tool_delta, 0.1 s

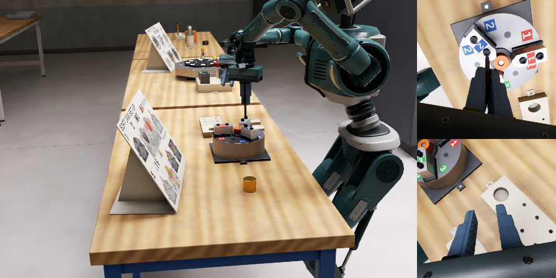R 65 493 2154, -26 77 -58, -91 1 42, 26. L 119 487 1845, 1 100 -1, -91 1 41, 6. Base. Camera 692, -1 32 95, 100 2 0

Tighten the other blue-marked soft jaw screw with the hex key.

R500500500 L500500504500500500494 B500500500
